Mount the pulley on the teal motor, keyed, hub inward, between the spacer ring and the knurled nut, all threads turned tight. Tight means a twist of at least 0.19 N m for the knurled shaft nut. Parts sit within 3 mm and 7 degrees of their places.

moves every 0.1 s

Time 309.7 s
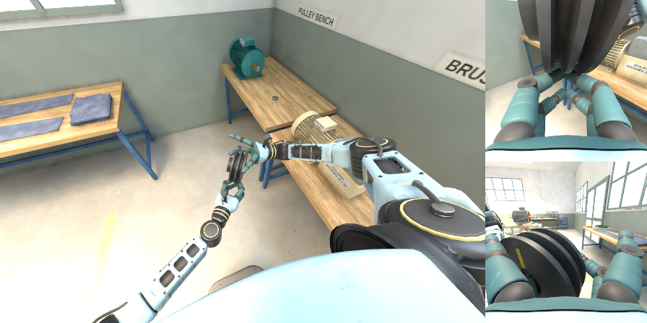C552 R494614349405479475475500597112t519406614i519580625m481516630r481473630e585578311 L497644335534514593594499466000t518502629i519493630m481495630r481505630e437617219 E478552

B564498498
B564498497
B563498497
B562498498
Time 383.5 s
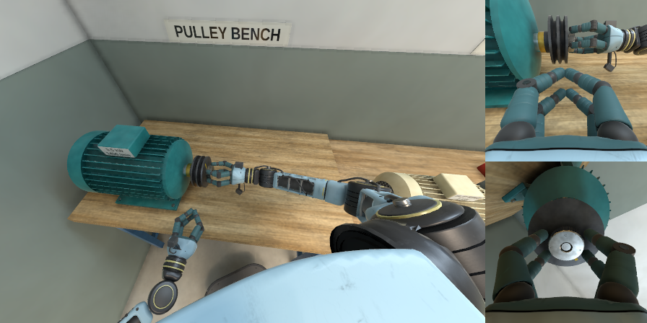C552 R472632341401500511490464407050t518467631i519533631m481533631r481467631e585600298 L460640300515510598599502485000t518504630i519491631m481493630r481506630e408603192 E478552

R500500499567500492500
R500499499567500492500
R500500499566500492500
R500499499566500493500
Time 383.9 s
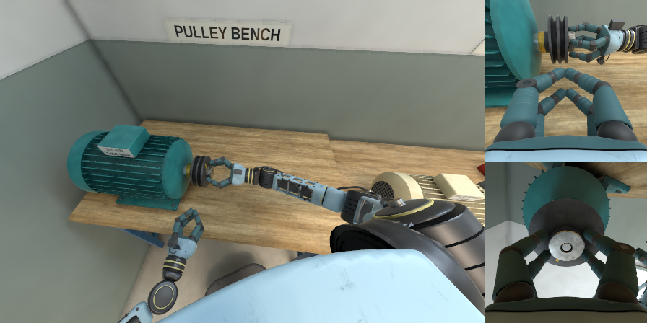C552 R472632341401500510491543410050t518467631i519533631m481533631r481467631e584604293 L460640300515510598599502485000t518504630i519491631m481493630r481506630e408603192 E478552

R500500499567500493500
R501500499563500493500
R501500499544501495500
R501499499522500497500
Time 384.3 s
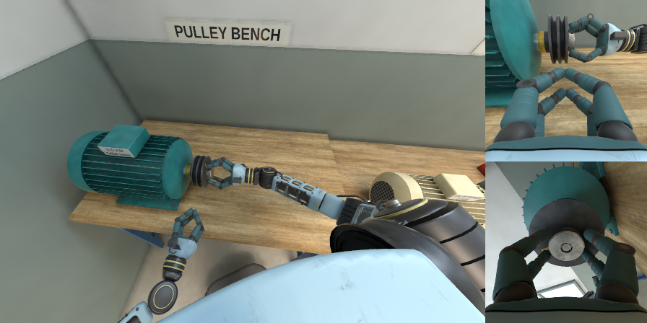C552 R472633341401500510495590457050t518467631i519533631m481533631r481467631e581608288 L460640300515510598599502485000t518504630i519491631m481493630r481506630e408603192 E478552

R500499499507500499500
hold
hold
Rt500506500i500494500m500494500r500506500
Rt500502500i500497500m500497500r500502500
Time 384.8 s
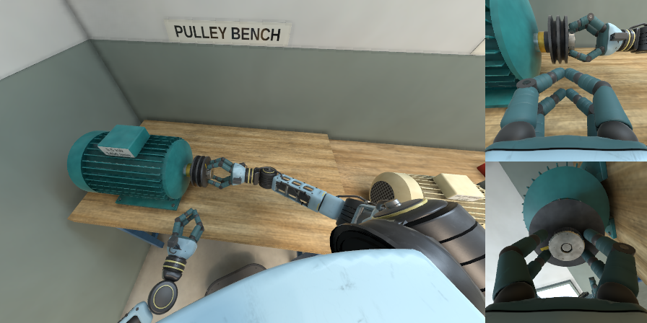C552 R472632341401500510496591460049t518467631i519533631m481533631r481467631e581608288 L460640300514510598599502485000t518504630i519491631m481493630r481506630e408603192 E478552

Rt500506499i500491499m500491499r500508499
Rt500505500i500495500m500495500r500505500
Ri500495500m500495500 Lt500498500
Rt500502500i500501500m500501500r500499500
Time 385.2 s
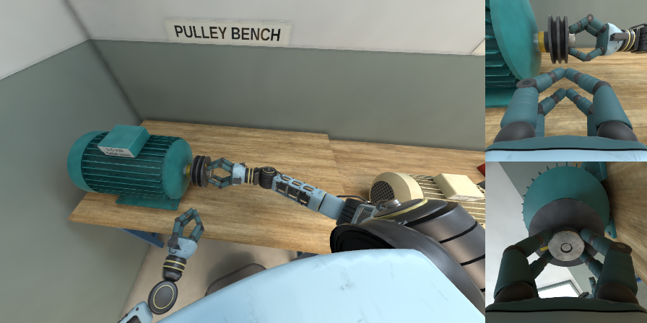C552 R472632341401500510496591459039t518473631i519528631m481528631r481473631e581608288 L460640300515510598599502485000t518504630i519491631m481493630r481506630e408603192 E478552

Rt500503499i500493499m500493499r500506499
Rt500507498i500487497m500486497r500512497
R500500499496500501500t500508498i500484496m500483496r500515497
R500499499477500503500t500508498r500513497
R500499499456500505500r500513497e506491512
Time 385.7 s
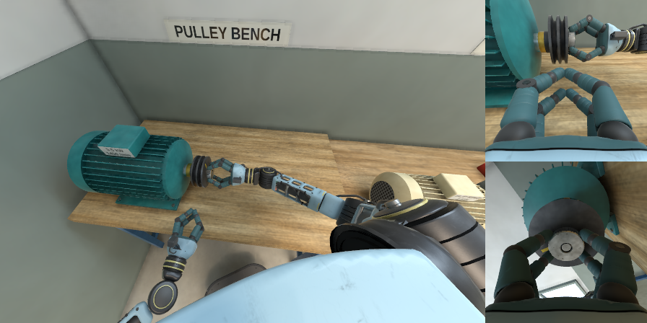C552 R472632341401500510494584447036t518474631i519526631m481526631r481474631e581608288 L460639300515510598599502485000t518504630i519491631m481493630r481506630e408603192 E478552

R500499499440500507500t500508498
R500499499434500508500t500509498i500484496m500483495r500515496 Lt500499499
R500499499433500508500
R500499499433500508500
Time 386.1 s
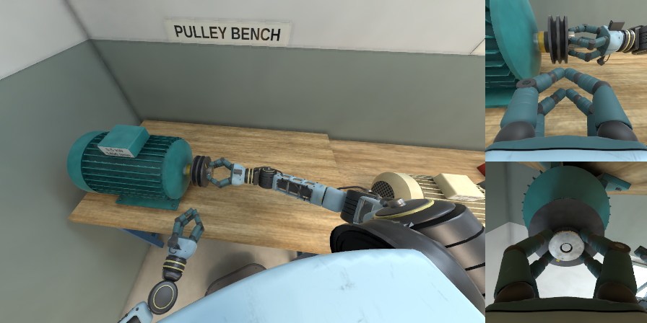C552 R472632341401500511490521403036t519474631i519526631m481526631r481474631e584604293 L460639300514510598599502485000t518504630i519491631m481493630r481506630e408603192 E478552

R500499499433500508500i500484495m500484495
R500499499433500508500
R500499499433500508500
R500499499434500508500
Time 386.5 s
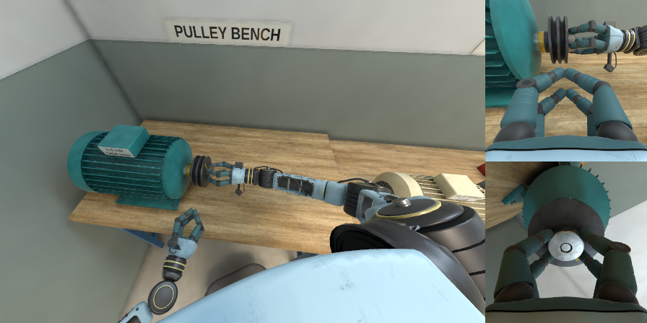C552 R472632341401500511491442419035t519474631i519526631m481526631r481474631e585600298 L460639300514510598599502485000t518504630i519491631m481493630r481506630e408603192 E478552

R500499499434499508500 Lm500503498
R500499499434499508500
R500499499433499508500
R500499499433500508500 Lm500503499
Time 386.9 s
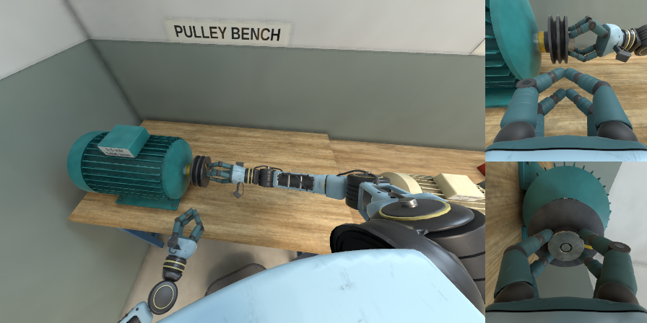C552 R472632341401500511498401486035t519474631i519526631m481525631r481474631e585596302 L460639300514510598599502485000t518504630i519491631m481493630r481506630e408603192 E478552

R500499499433500508500
R500499499433500508500
R500499499433500508500
R500499499433500508500e497486514
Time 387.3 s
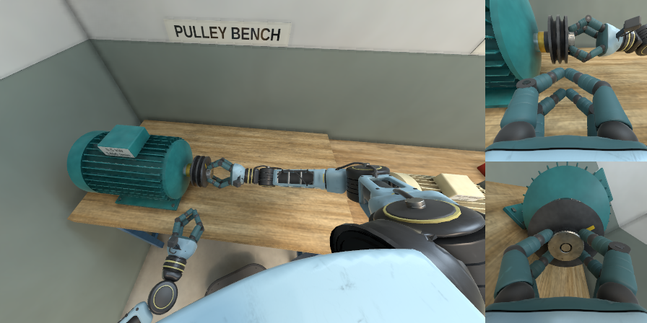C552 R472632341401501511506423563035t519474631i519526631m481525631r481474631e585592306 L460639300514510598599502485000t518504630i519491631m481493630r481506630e408603192 E478552

R500499499434500508500
R500499499434500508500
R500499499434500508500
R500499499433500508500 Lm500504499
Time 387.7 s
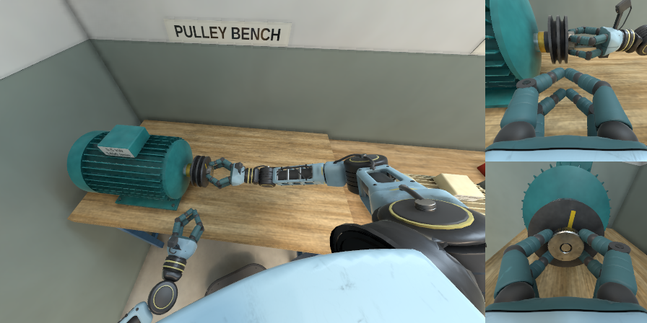C552 R472632341401501510510493599035t519474631i519526631m481526631r481474631e584588311 L460639300514510598599502485000t518504630i519491631m481493630r481506630e408603192 E478552

R500499499433500508500
R500499499433500508500
R500499499433501508500
R500499499437501508500
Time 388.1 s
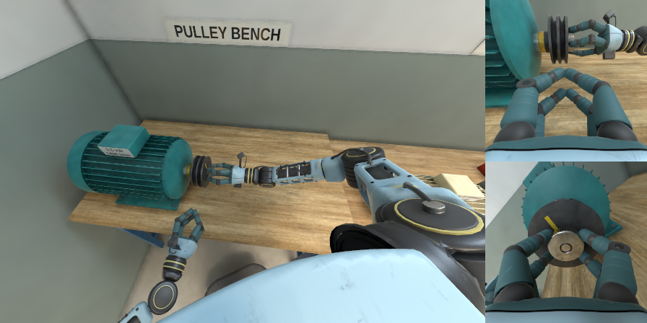C552 R471632341401500510507568573035t519474631i519526631m481526631r481474631e582585313 L460639300514510598599502485000t518504630i519491631m481493631r481506630e408603192 E478552

R501499499456500505500
R501499499477500503500
hold
hold
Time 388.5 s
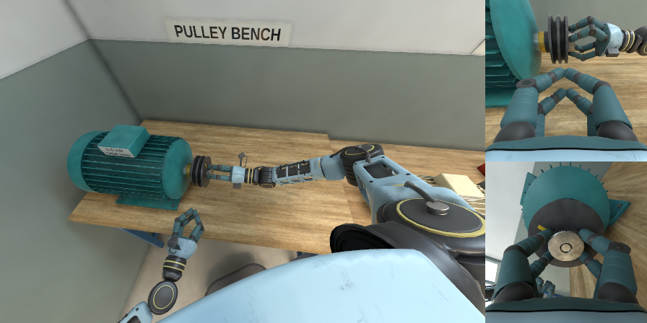C552 R472632341401500510505587549035t519474631i519526631m481526631r481474631e581583315 L460639300515510598599502485000t518504630i519491631m481493631r481506630e408603192 E478552

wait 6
Rt500505499i500492498m500492498r500508498
Rt500501500i500501500m500501500r500501500
Rt500498500i500502500m500502500r500498500
R501499500t500495500i500504500m500504500r500496500
R501499500t500493500i500505500m500505500r500494500
Ri500505500m500506500r500493500
Ri500503500m500504500r500496500
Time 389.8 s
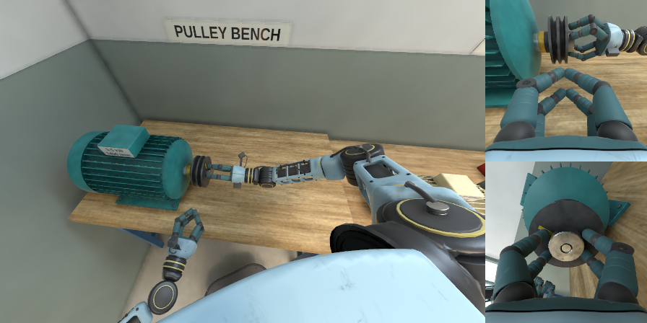C552 R472632342401500510505587549048t519468631i519532631m481531631r481469631e581583315 L460639300515510598599502485000t518504630i519491631m481493631r481506630e408603192 E478552

Rt500499500m500502500
R500499499512500498500
R500500499534500496500
R500500499554500494500
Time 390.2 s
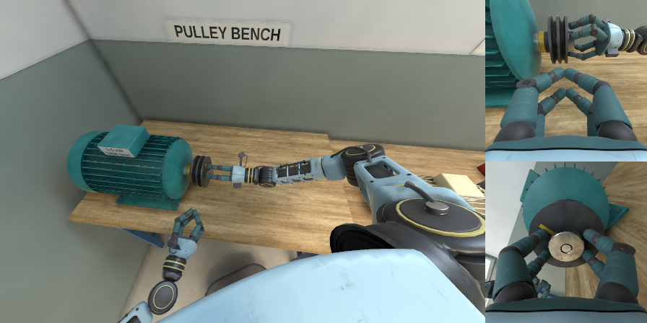C552 R472632342401500510507579561050t519467631i519533631m481533631r481467631e582584314 L460639300515510598599502485000t518504630i519491631m481493631r481506630e408603192 E478552

R501499499564500493500e503507494
R501499499567500492500
R500499499567500492500
R500500499567500492500
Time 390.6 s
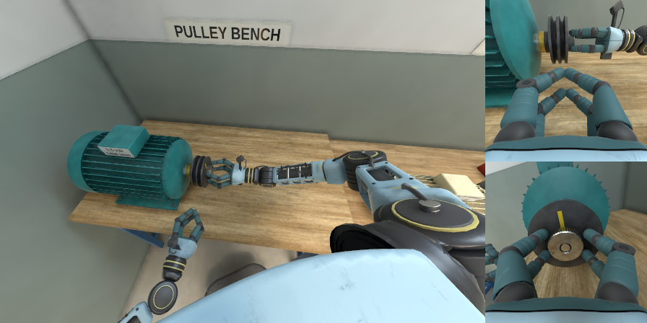C552 R472632342401500510510511599050t519467631i519533631m481533631r481467631e583587312 L460640300515510598599502485000t518504630i519491631m481493631r481506630e408603192 E478552

R500499499567500492500
R500500499567500492500 Lm500503498
R500499499567500492500
R500500498567500492500
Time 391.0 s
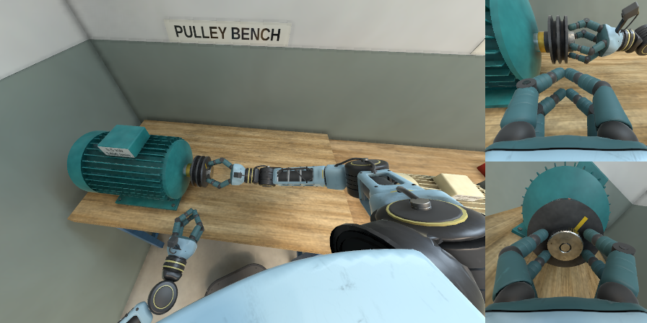C552 R472632342401500510508435575050t519467631i519533631m481533631r481467631e584590308 L460640300515510598599502485000t518504630i519491631m481493630r481506630e408603192 E478552

R501499499567500492500
R501499499567500492500
R501499499567500492500
R500500499567500492500
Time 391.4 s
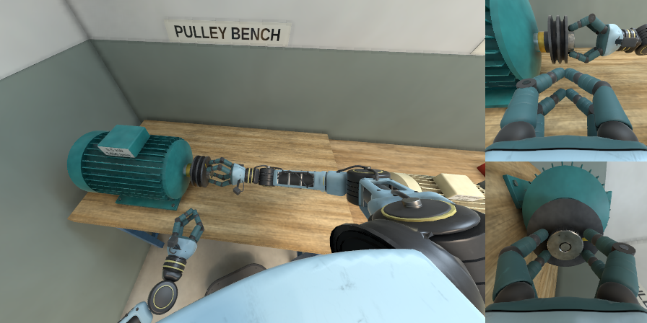C552 R472632342401500511500400504050t519467631i519533631m481533631r481467631e585594304 L460640300515510598599502485000t518504630i519491631m481493630r481506630e408603192 E478552

R500500499567500492500
R500499499567500492500 Lt500498500
R500499499567500492500
R500499499567500492500e499510490
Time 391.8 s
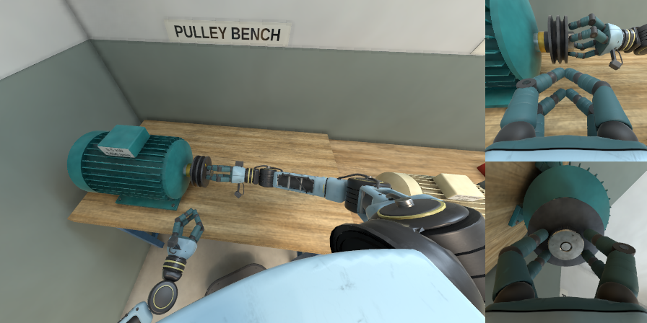C552 R472632341401500511492429430050t519467631i519533631m481533631r481467631e585599299 L460640300515510598599502485000t518504630i519491631m481493630r481506630e408603192 E478552

R500499499567500492500
R501499499567500492500
R501499499567500492500
R500500499567500492500
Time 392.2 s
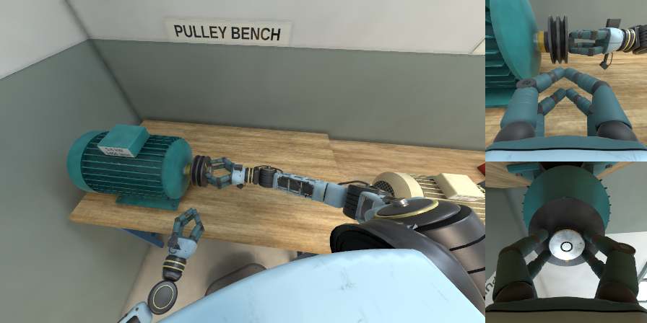C552 R472632341401500510490504401050t519467631i519533631m481533631r481467631e585602295 L460639300515510598599502485000t518504630i519491631m481493630r481506630e408603192 E478552

R500500499567500492500
R500500499567500493500 Lt500499499
R500500499567500493500
R500500499567500492500 Lm500504499
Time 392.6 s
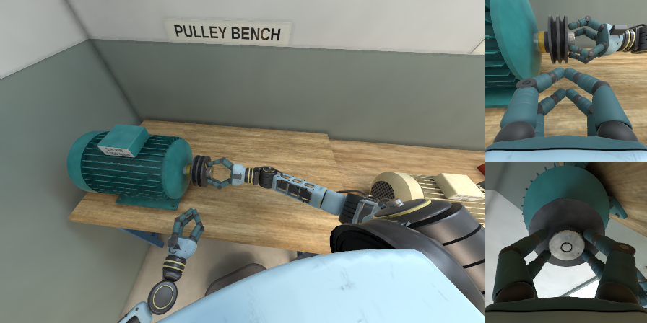C552 R472632341401500510493576435050t519467631i519533631m481533631r481467631e582606290 L460639300515510598599502485000t518504630i519491631m481493630r481506630e408603192 E478552

R500499499567501492500
R500499499555500494500
R501499499533500497500
hold
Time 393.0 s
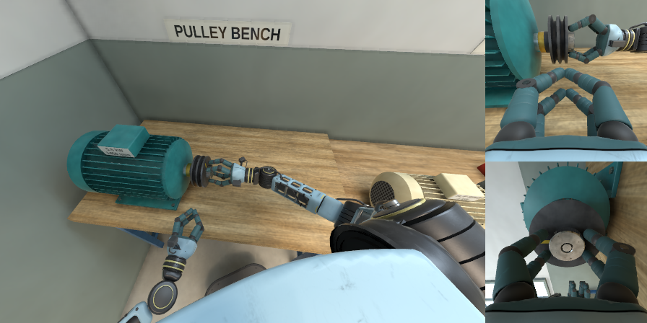C552 R472632341401500510499600497050t519467631i519533631m481533631r481467631e580610286 L460639300515510598599502485000t518504630i519491631m481493631r481506630e408603192 E478552

hold
hold
Rt500506500i500494500m500494500r500506500
Rt500502500i500498500m500497500r500502500
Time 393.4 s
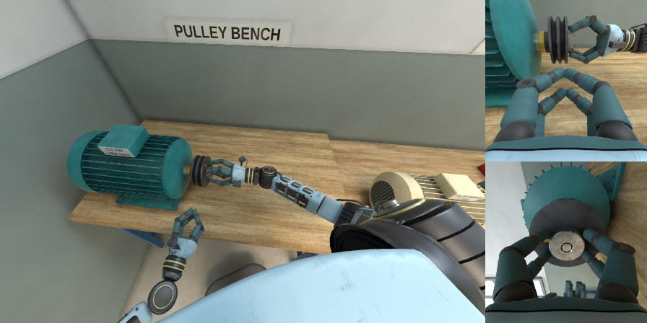C552 R472632341401499510499600500046t519469631i519531631m481531631r481469631e580610286 L460639300515510598599502485000t518504630i519491631m481493631r481506630e408603192 E478552

Rt500505499i500492499m500491499r500508499
Rt500505500i500495500m500495500r500505500
Rm500495500
Ri500502500m500501500r500499500
Rt500501500i500496500m500496500r500503500
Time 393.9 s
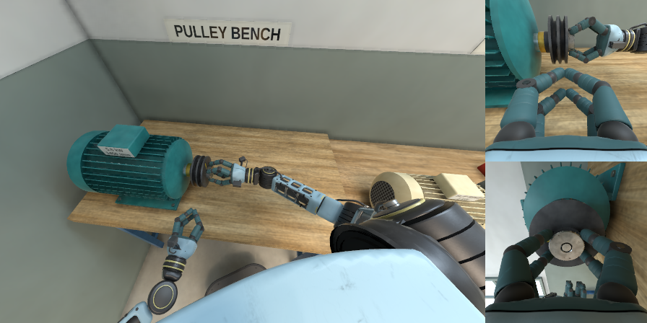C552 R472632341401499510499600499039t519474631i519529631m481529631r481472631e580610285 L460639300515510598599502485000t518504630i519491631m481493631r481506630e408603192 E478552

Rt500505499i500489498m500489498r500510498
Rt500509497i500482495m500482495r500516496
Rt500510497i500482495m500482495r500516496
R500499499497500500500
R500499499478500502500
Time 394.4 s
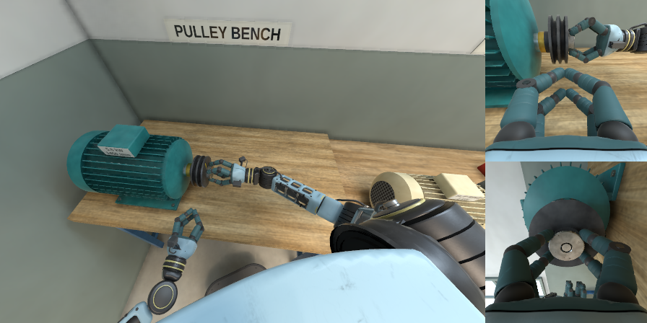C552 R472632341401500510500600499035t519475630i519526631m481527631r481474631e580610286 L460639300515510598599502485000t518504630i519491631m481493631r481506630e408603192 E478552

R500499499457500505500e506491512 Lm500503498
R500499499441500507500
R500499499436500508500
R500499499435500507500
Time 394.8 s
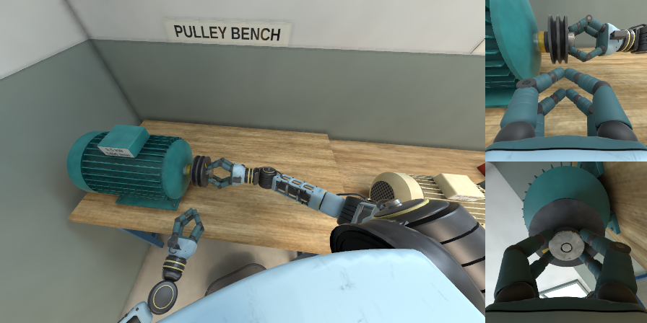C552 R472632341401500510494581442035t519475630i519526631m481527631r481475631e582607290 L460639300514510598599502485000t518504630i519491631m481493630r481506630e408603192 E478552

R500499499435500507500
R500499499435500507500
R500499499434500508500
R500499499434500508500
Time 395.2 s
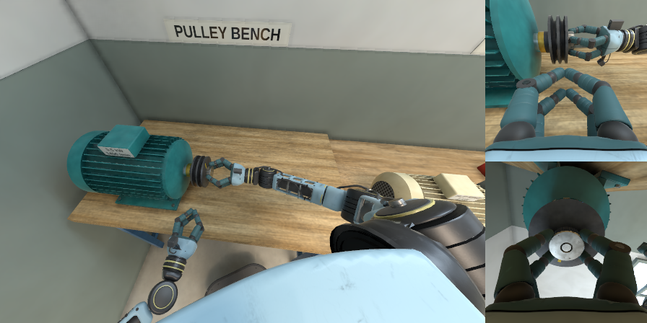C552 R472632341401500511489515402035t519475630i519526631m481526631r481475631e584603294 L460639300514510598599502485000t518504630i519491631m481493630r481506630e408603192 E478552

R500499499435500508500
R500498499435500508500
R500498499435500508500
R500498499435500508500
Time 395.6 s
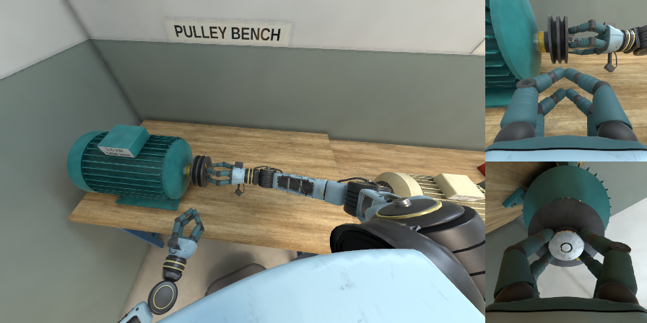C552 R472632341401500511491439421035t519475630i519526631m481526631r481474631e585600298 L460639300514510598599502485000t518504630i519491631m481493630r481506630e408603192 E478552

R500498499435499508500
R500499500435499508500
R500499500435499508500
R500499500435500507500
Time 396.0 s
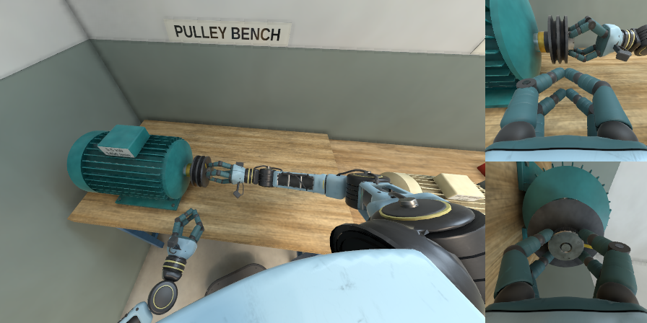C552 R471632341401500510499401489035t519475630i519526631m481526631r481474631e585596303 L460639300514510598599502485000t518504630i519491631m481493630r481506630e408603192 E478552

R500499499435500507500
R500499499435500508500e498486514 Lm500504499
R500499500435500508500
R500499500434500508500
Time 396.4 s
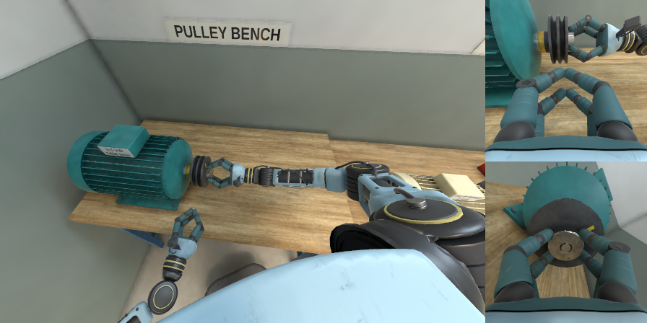C552 R471632341401500510506423563035t519475630i519525631m481525631r481474631e584591308 L460639300514510598599502485000t518504630i519491631m481493630r481506630e408603192 E478552

R500499499434500508500
R500499499435500508500t499509498i500486496m500485496
R500499499437500508500
R500499499444500507500
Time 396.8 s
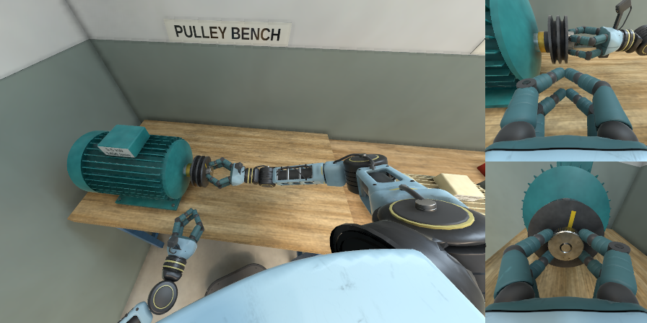C552 R471632341401500510510492599035t519474630i519525631m481526631r481474631e583587311 L460639300514510598599502485000t518504630i519491631m481493631r481506630e408603192 E478552

R500499499453500506500
R500499499462500505500
R500499499468500504500
R500499499473500503500
